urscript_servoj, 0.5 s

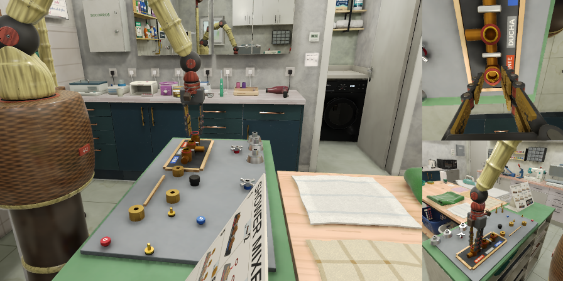R joints -25 32 29 92 12 25 -76, 544 262 971, 0 9 -100, -100 -1 0, 36. Torso joints 412. Base. Camera 777 -818 1307, -14 93 -33, 99 14 -2
servoj([-0.4299, 0.5628, 0.5147, 1.5985, 0.2018, 0.4279, -1.3303])
rq_move(186)
set_torso([0.412])
set_base([0.000, 0.000, 0.0000])

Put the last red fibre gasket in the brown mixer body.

servoj([-0.4559, 0.5910, 0.5033, 1.5831, 0.1055, 0.4361, -1.2171])
rq_move(191)
